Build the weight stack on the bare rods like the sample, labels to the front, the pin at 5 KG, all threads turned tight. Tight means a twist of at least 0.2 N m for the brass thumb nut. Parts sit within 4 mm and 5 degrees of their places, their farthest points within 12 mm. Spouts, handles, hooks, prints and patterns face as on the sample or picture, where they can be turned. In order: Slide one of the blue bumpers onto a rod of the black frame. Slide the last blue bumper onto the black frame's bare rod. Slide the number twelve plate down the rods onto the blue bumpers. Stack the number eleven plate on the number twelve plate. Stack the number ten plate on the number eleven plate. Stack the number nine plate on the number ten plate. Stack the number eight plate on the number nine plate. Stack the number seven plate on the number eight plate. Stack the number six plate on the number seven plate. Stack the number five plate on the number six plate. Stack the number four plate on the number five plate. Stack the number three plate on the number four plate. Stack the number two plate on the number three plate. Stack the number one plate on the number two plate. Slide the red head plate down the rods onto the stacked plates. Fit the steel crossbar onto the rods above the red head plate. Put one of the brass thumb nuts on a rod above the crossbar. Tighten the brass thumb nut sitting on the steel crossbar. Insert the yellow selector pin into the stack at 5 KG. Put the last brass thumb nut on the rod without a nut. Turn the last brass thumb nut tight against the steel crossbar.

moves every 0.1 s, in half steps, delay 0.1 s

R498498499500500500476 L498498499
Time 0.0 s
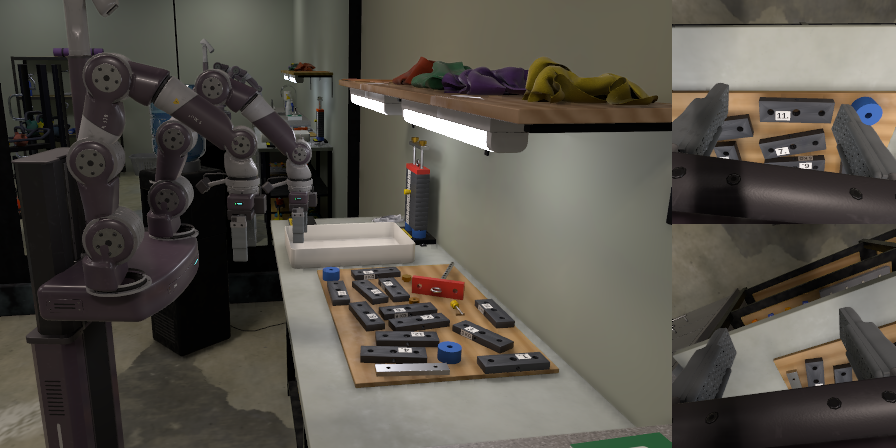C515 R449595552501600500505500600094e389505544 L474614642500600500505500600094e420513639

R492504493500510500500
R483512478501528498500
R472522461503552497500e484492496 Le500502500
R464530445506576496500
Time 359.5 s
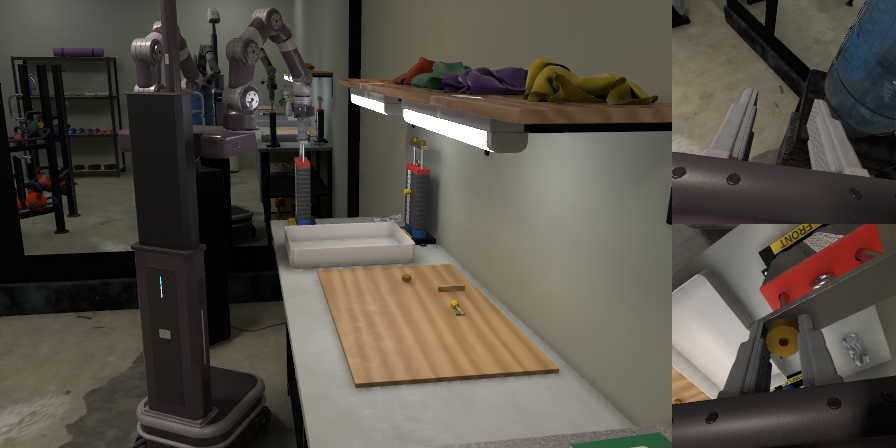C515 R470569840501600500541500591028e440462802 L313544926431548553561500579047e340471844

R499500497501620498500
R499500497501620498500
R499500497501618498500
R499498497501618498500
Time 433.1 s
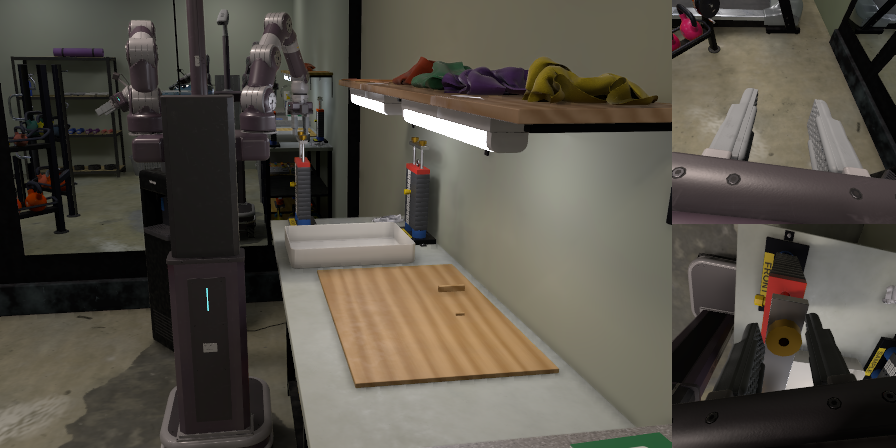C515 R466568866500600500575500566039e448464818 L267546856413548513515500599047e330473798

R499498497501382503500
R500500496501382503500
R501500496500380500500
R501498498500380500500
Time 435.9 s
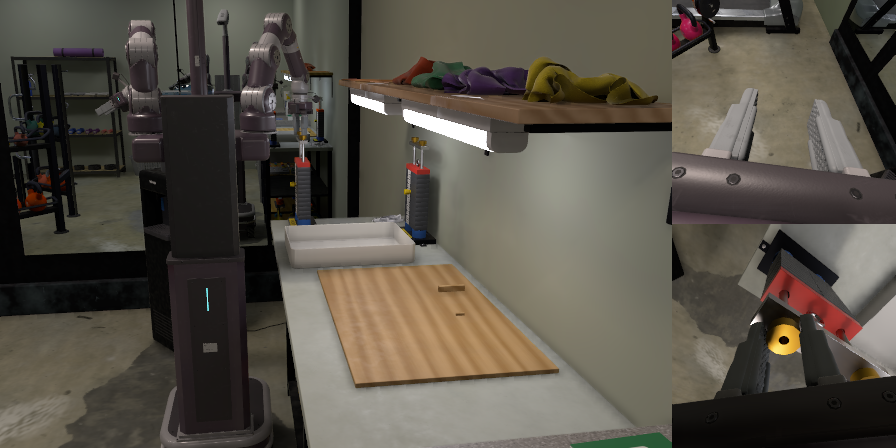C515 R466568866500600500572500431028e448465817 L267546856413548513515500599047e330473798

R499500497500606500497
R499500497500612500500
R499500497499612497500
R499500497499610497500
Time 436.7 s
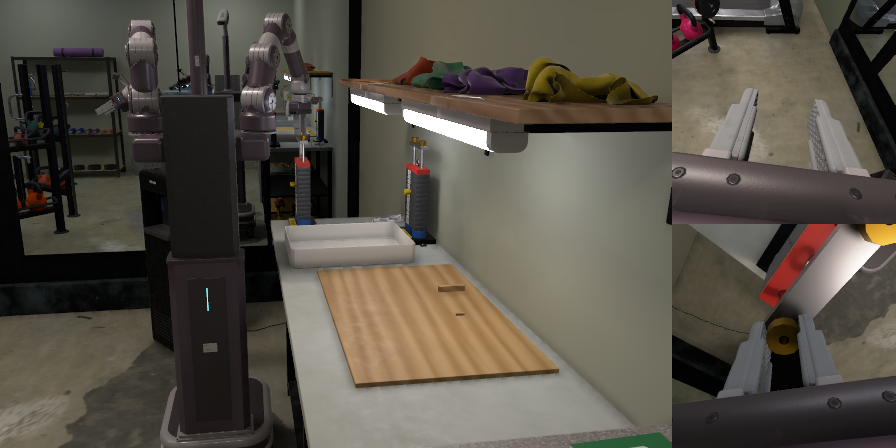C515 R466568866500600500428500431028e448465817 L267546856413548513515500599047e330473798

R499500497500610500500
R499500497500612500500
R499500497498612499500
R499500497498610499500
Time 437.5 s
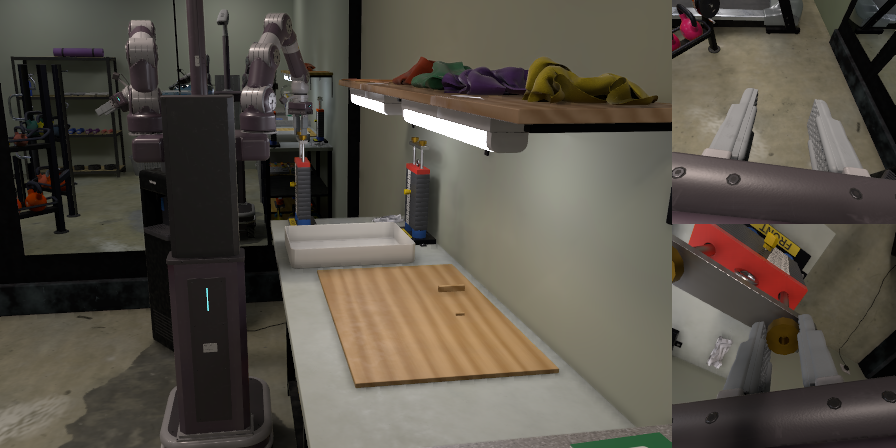C515 R466568866500600500436500577028e448465817 L267546856413548513515500599047e330473798

R499500497500610500500
R499500497498612499500
R499500497499610497500
R499500497499610497500
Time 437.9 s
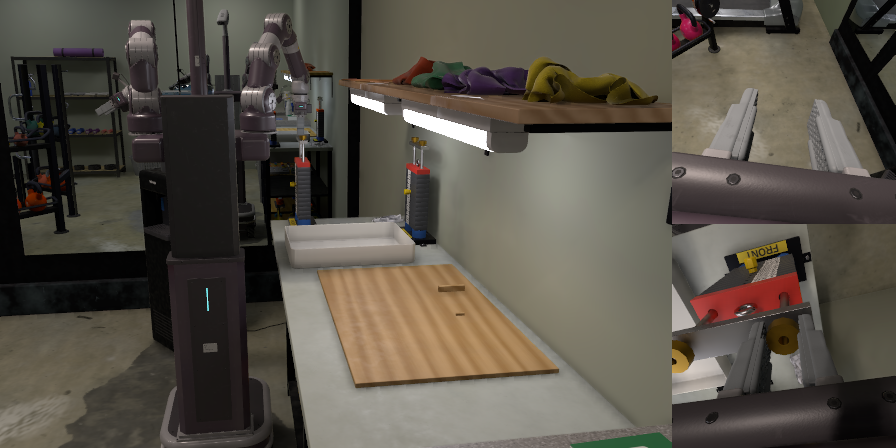C515 R466568866500600500512500599028e448465817 L267546856413548513515500599047e330473798

R499498497500610500500
R499498497500612500500
R499498497498612499500
R499500497499612497500
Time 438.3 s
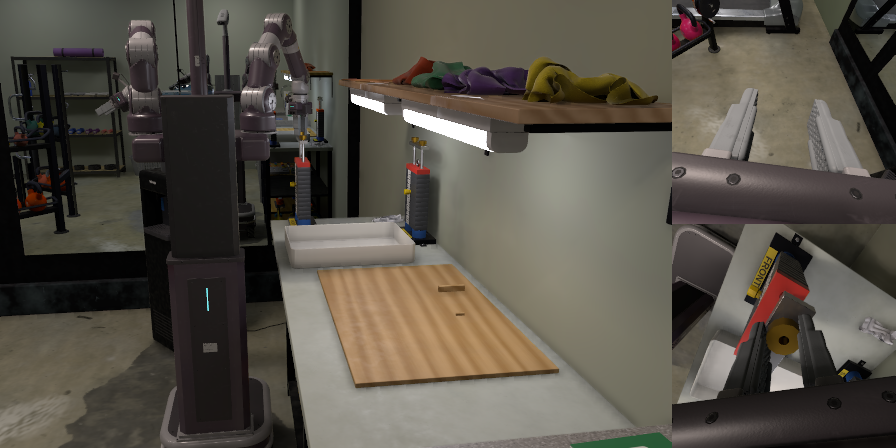C515 R466568866500600500581500559028e448465817 L267546856413548513515500599047e330473798

R499500497499610497500
R499498497500602500500
R499498497500566500500
hold
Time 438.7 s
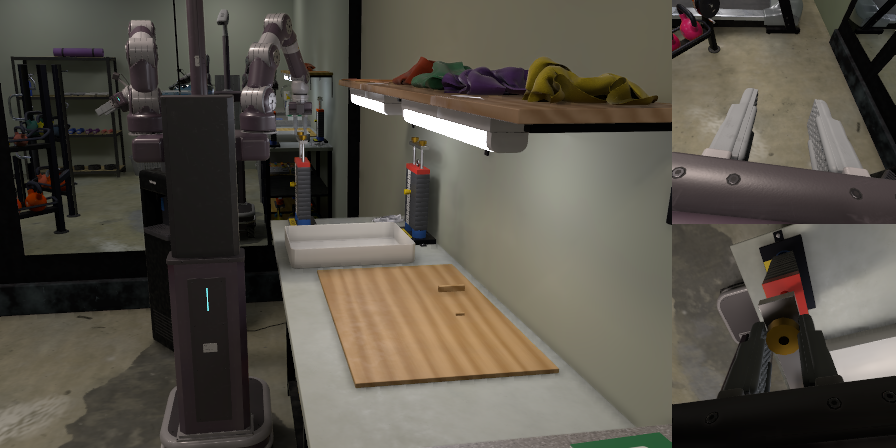C515 R466568866500600500600500495028e448465817 L267546856413548513515500599047e330473798

hold
R499498497500500500500
R499498497500492500511
R499498497500452500500
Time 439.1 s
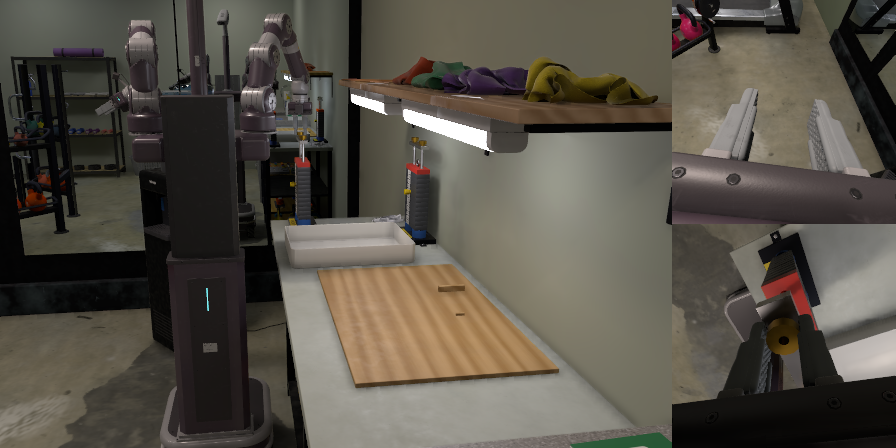C515 R466568866500600500600500495033e448465817 L267546856413548513515500599047e330473798

R499498497502408501500
R499498497502384501500
R501498498502380501500
R501498498499382502500
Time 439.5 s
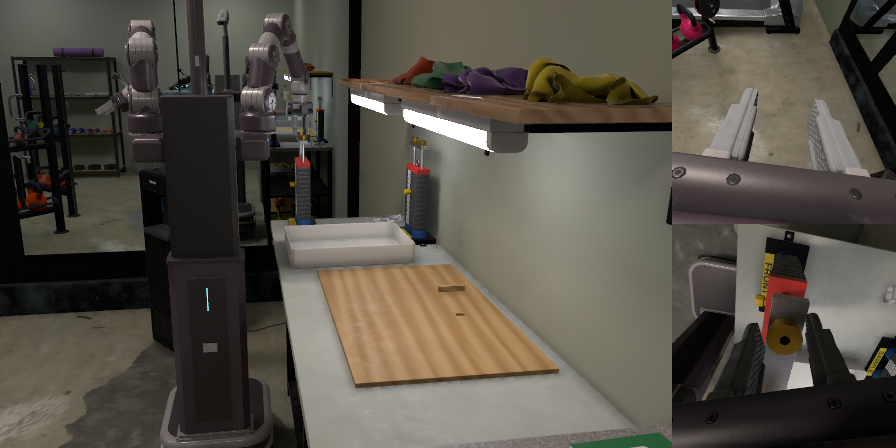C515 R466568866500600500575500566039e448465817 L267546856413548513515500599047e330473798

R501498498499382502500
R499500497502380501500
R499500497502380501500
R499498497502380501500
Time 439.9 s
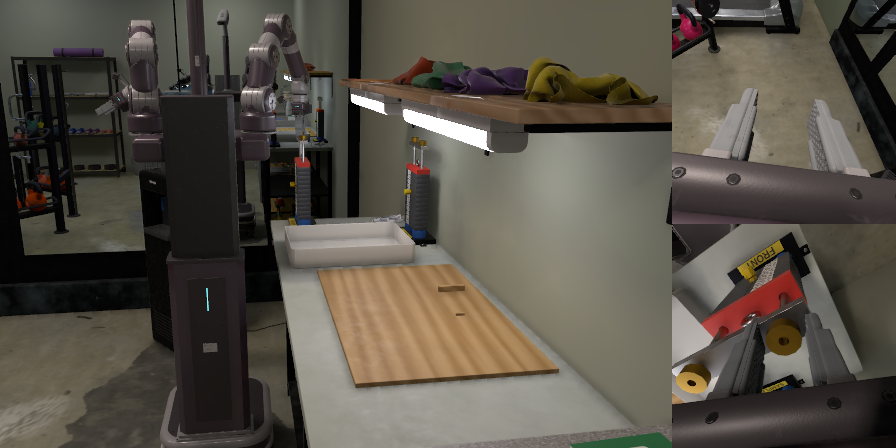C515 R466568866500600500497500600039e448465817 L267546856413548513515500599047e330473798

R499498497499382502500
R499498497499380502500
R501498498502380501500
R501498498502382501500
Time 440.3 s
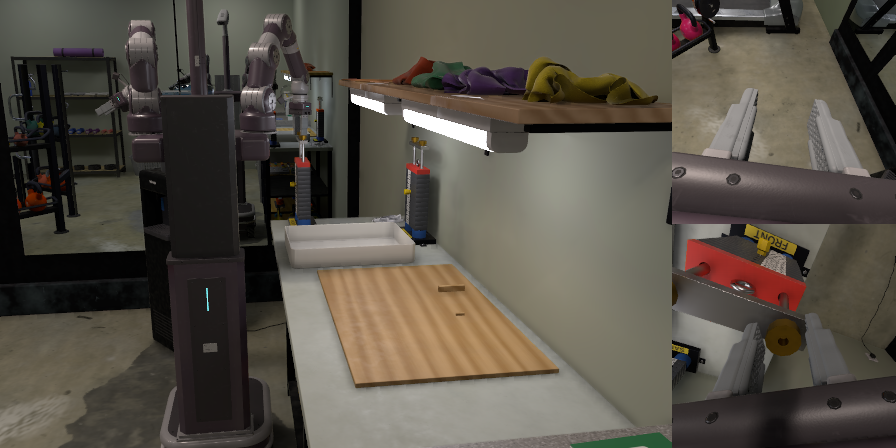C515 R466568866500600500421500562039e448465817 L267546856413548513515500599047e330473798

R499498497500382500500
R499498497500380500500
R499498497499380502500
R499498497501382503500
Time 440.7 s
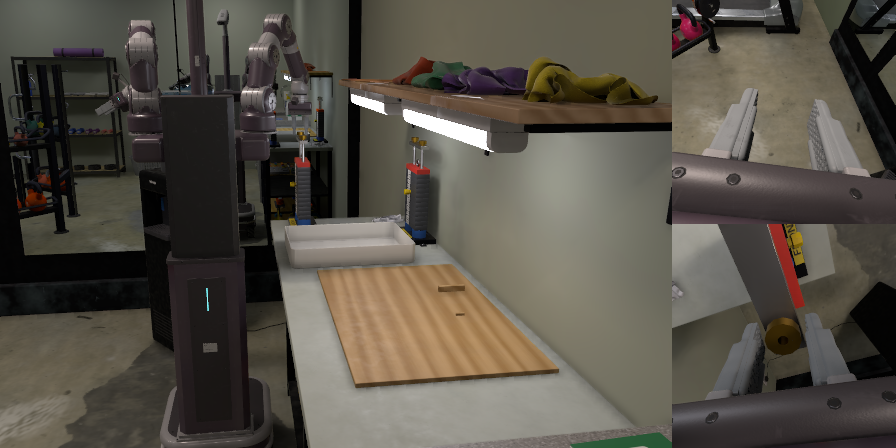C515 R466568866500600500402500479039e448466817 L267546856413548513515500599047e330473798

R501498496502382501500
R501498496502380501500
R499498497500380500500
R499498497500380500500
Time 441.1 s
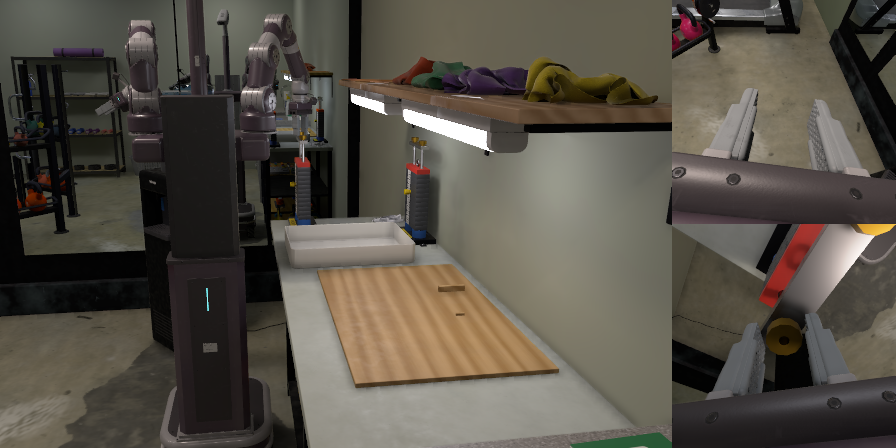C515 R466568866500600500454500411039e448466817 L267546856413548513515500599047e330473798

R499498497502382501500
R501498498501382503500
R501498498502380501500
R499498497502380501500
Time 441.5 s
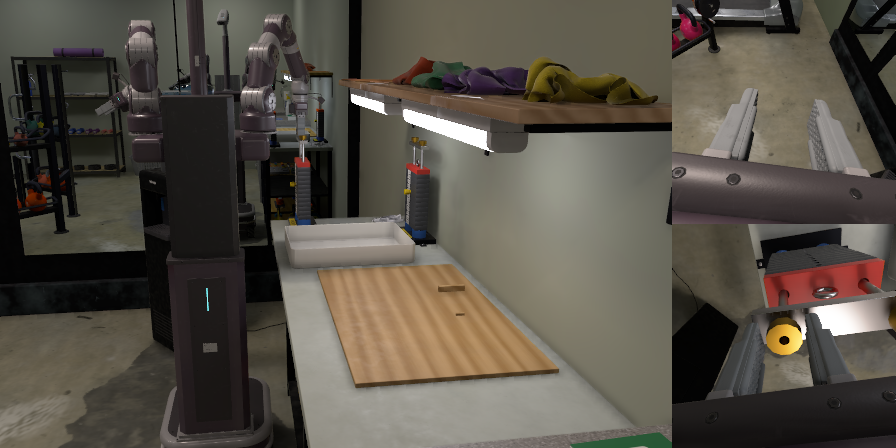C515 R466568866500600500539500408039e448466817 L267546856413548513515500599047e330473798

R499498497502388501500
R499498497500430500500
R499498497500474500500
hold
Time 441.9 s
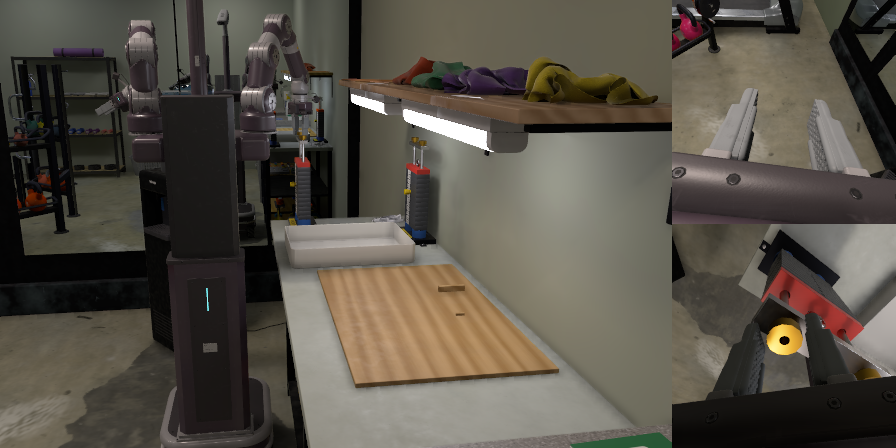C515 R466568866500600500581500441039e448466817 L267546856413548513515500599047e330473798

hold
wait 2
R501498496e502494505 Le500502500
hold
R500500496
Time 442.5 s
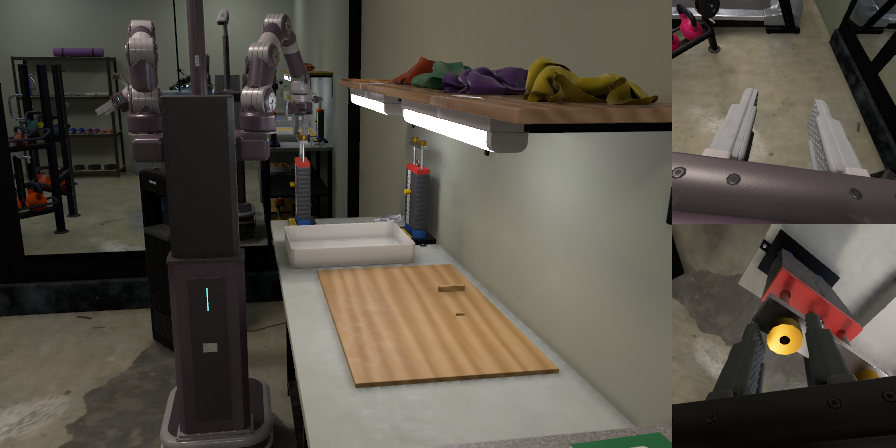C515 R466568866500600500581500441039e448465817 L267546856413548513515500599047e330473798

hold
R499498497
hold
R501498498500524500487
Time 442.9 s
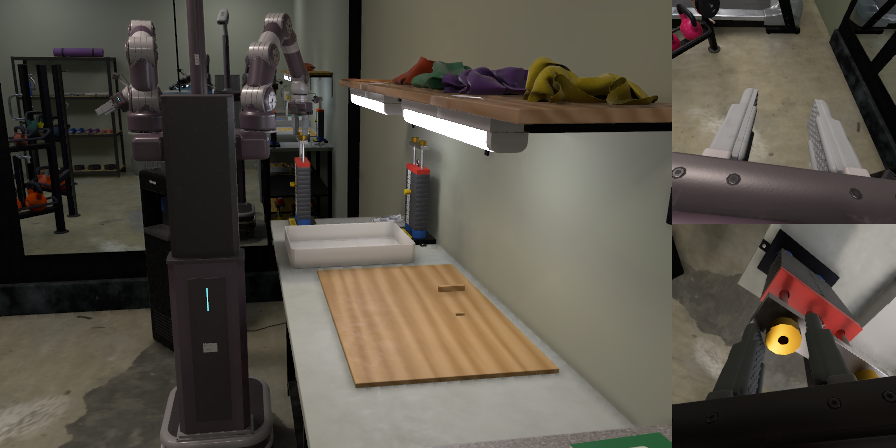C515 R466568866500600500581500441039e448465817 L267546856413548513515500599047e330473798

R501498498500568500500
R501498498500600500500
R501498496499610497500
R501498496499610497495
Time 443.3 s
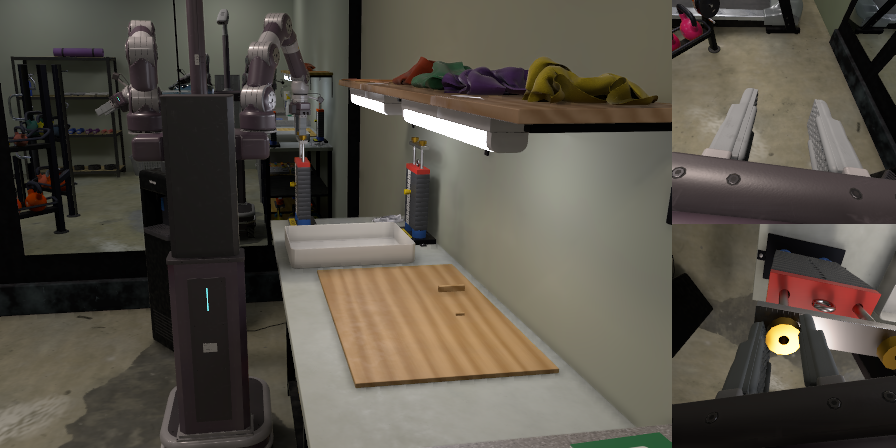C515 R466568866500600500530500405029e448465817 L267546856413548513515500599047e330473798

R500498496498610499500
R500498496500610500500
R500498496498612499500
R500498496498612499500
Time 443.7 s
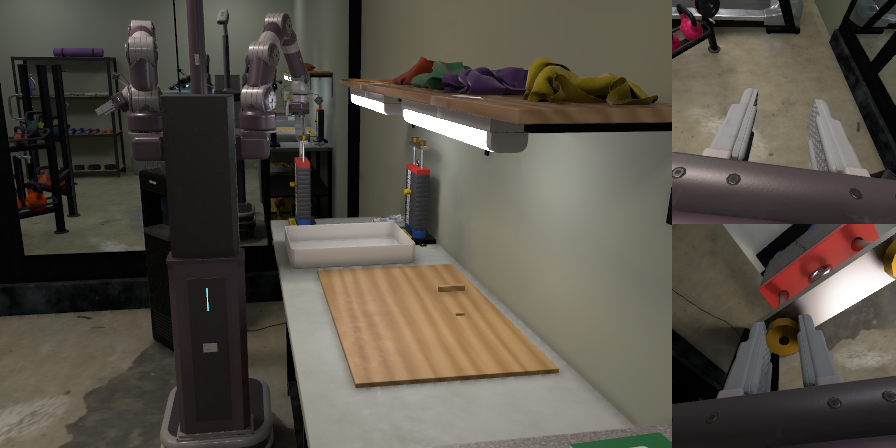C515 R466568866500600500451500413028e448465817 L267546856413548513515500599047e330473798

R500498496498610499500
R500498496498610499500
R500498496498610499500
R500498496498610499500
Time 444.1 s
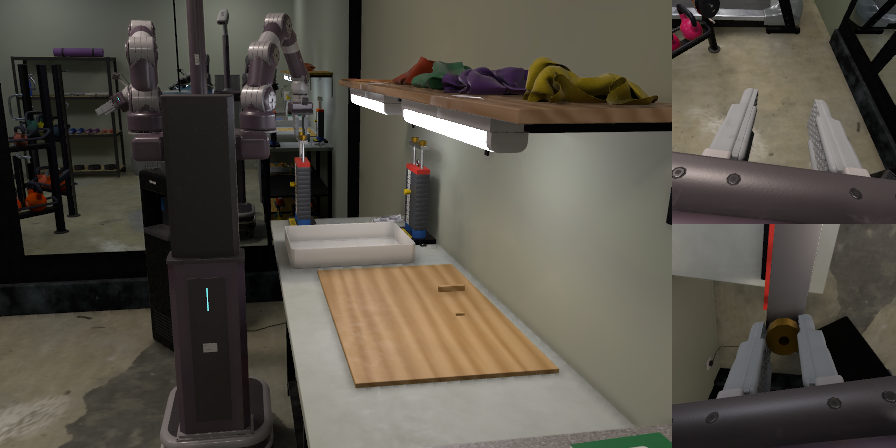C515 R466568866500600500403500476028e448465817 L267546856413548513515500599047e330473798

R500498496498612499500
R500498496499612497500
R500498496499610497500
R500500496500610500500
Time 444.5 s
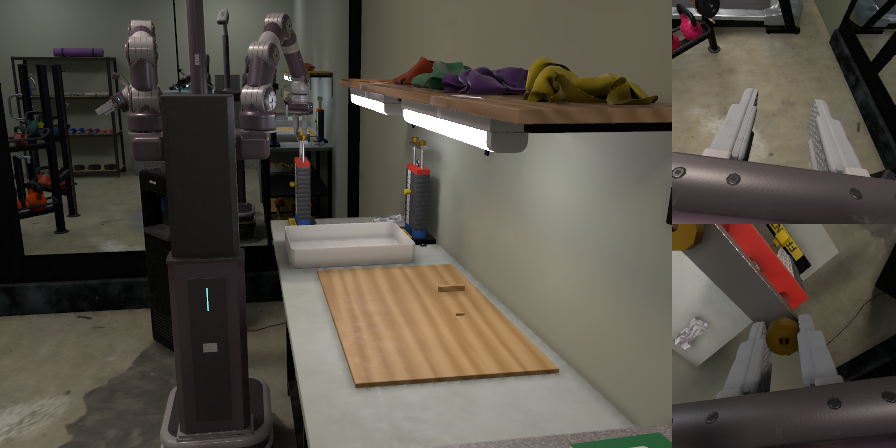C515 R466568866500600500416500554028e448465817 L267546856413548513515500599047e330473798

R500500496500610500500
R500500496498610499500
R500500496498612499500
R500500496498612499500
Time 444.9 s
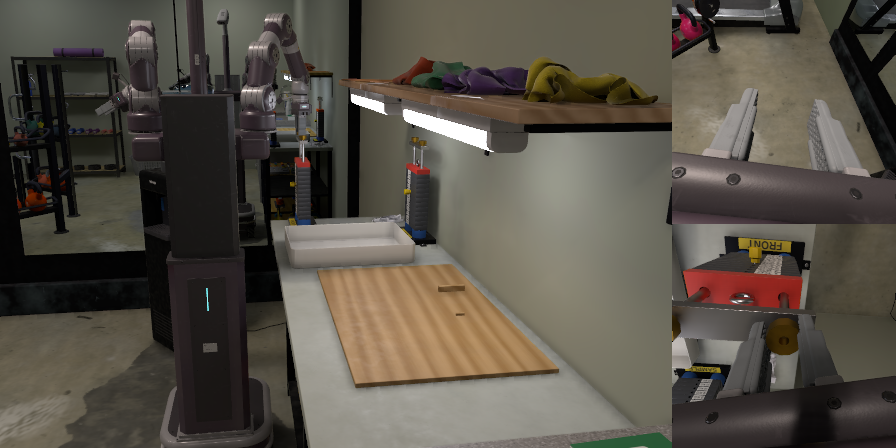C515 R466568866500600500482500598028e448465817 L267546856413548513515500599047e330473798

R500500496498610499500
R500500496498610499500
R500500496498610499500
R500500496498612499500
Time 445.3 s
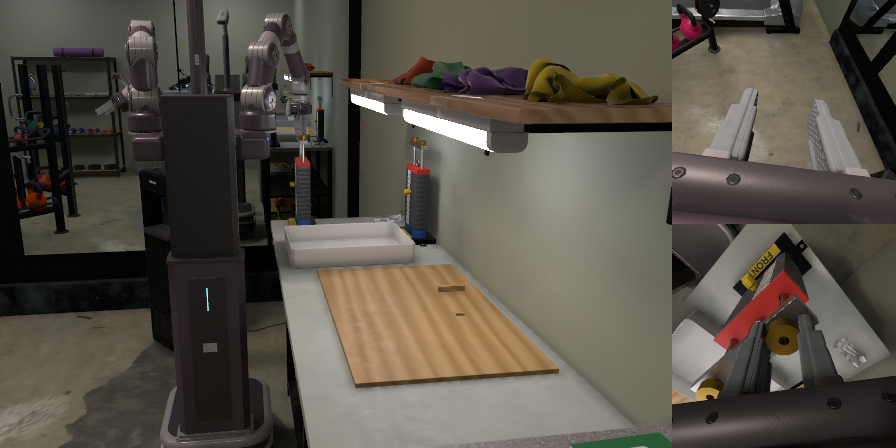C515 R466568866500600501551500586028e448465817 L267546856413548513515500599047e330473798

R500500496498612499500
R500500496498610499500
R500500496498610499500
R500500496498586499500
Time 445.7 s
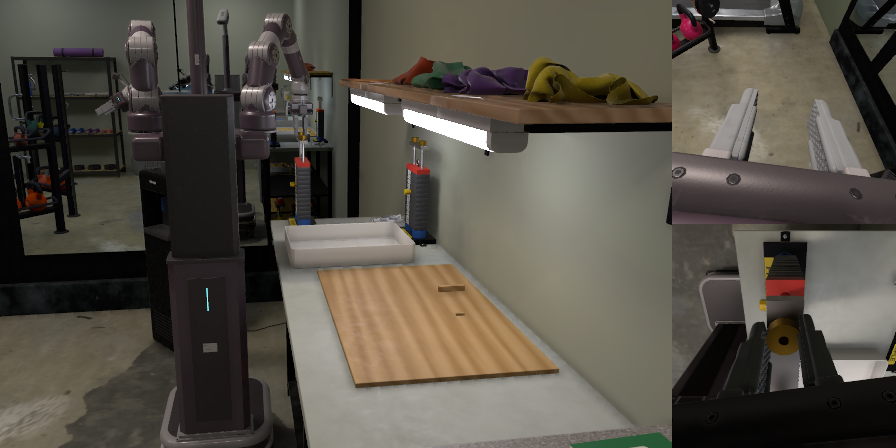C515 R466568866500600501599500512028e448465817 L267546856413548513515500599047e330473798

R500500496498544499500
hold
hold
hold
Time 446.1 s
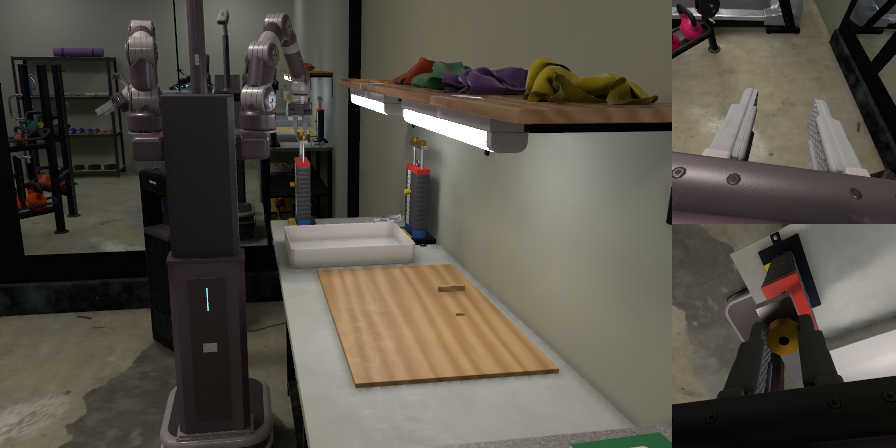C515 R466568866500600500600500492028e448465817 L267546856413548513515500599047e330473798

R500498496500454500511
R500498496500408500500
R499498497500388500500
R498498499500388500500
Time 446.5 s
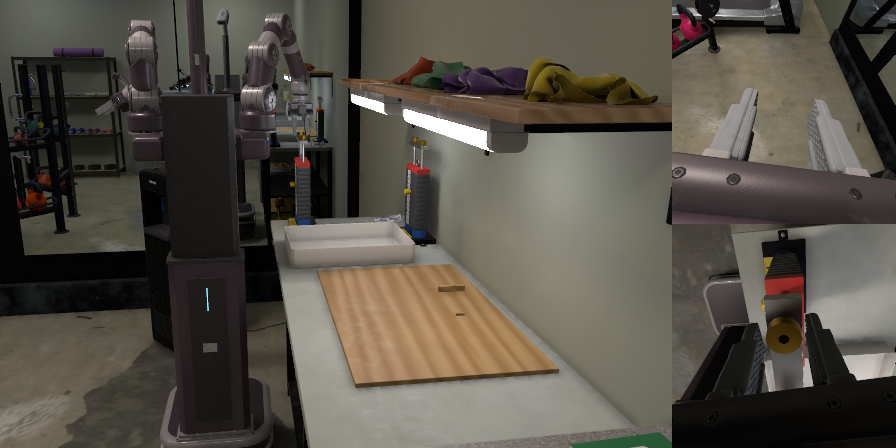C515 R466568865500600500590500544039e448465817 L267546856413548513515500599047e330473798

R500498500501390503500
R501498498501390503500
R501498498502390501500
R499498497500390500500
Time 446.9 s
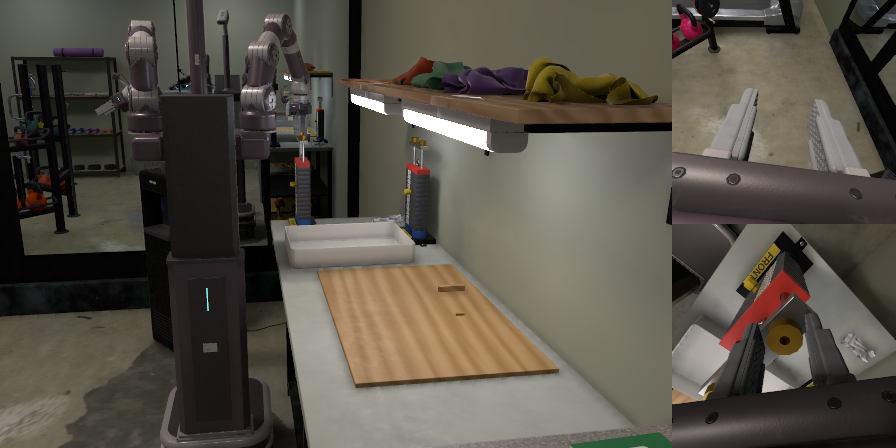C515 R466568866500600500530500595039e448465817 L267546856413548513515500599047e330473798

R499498497500388500500
R499500497501388503500
R499500497501390503500
R501498498500390500500
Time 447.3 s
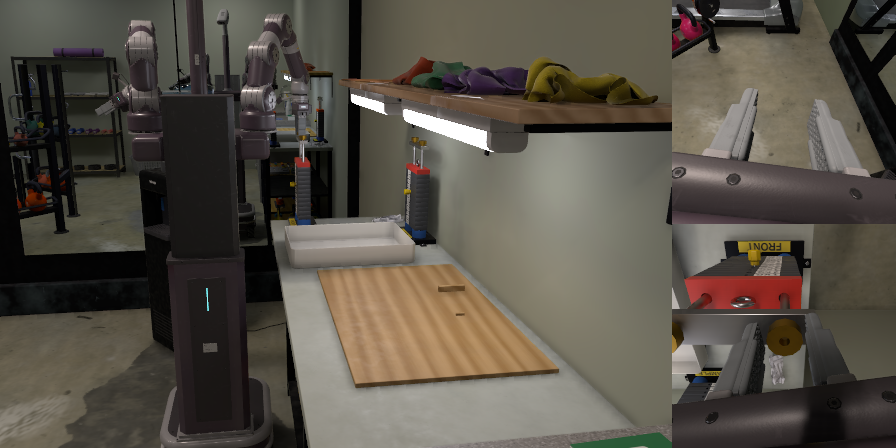C515 R466569866500600500451500587039e448466817 L267546856413548513515500599047e330473798

R501498498500390500500
R500498496502388501500
R500498496502388501500
R499498497500390500500
